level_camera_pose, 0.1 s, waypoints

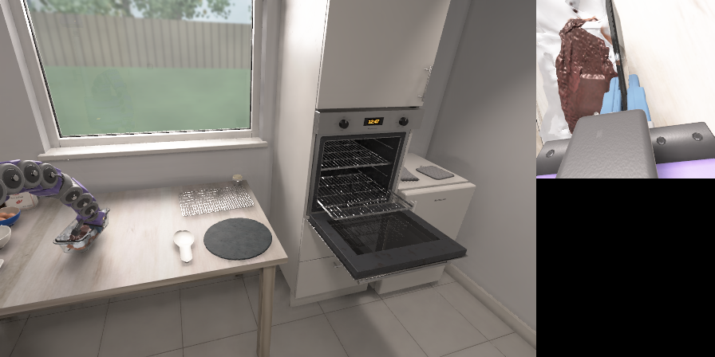R -726 811 1101, -16 88 45, 99 17 3, 10. Base. Camera 1649, 2 43 90, 100 -4 0
R318703525484588545599517503010 B500500500

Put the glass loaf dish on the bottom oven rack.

R319692523479587545598520506000 B500501500
